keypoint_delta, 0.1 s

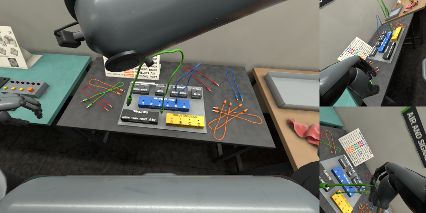R -25 221 294, 34 94 4, -8 -1 100, 0, tips 16 36 107, 24 53 108, 6 45 64, -14 43 56. L -470 409 212, 0 100 -1, -65 -1 -76, 25, tips 17 -26 123, 25 -67 125, 6 -67 124, -14 -68 121. Base. Head 0 57. Camera 715, 0 84 54, 100 0 0

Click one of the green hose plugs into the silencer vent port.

R500500500t502506497i500494497m500500500r500500500 L500500500498500497504500504t499500500i500500500r500501500 B500500500
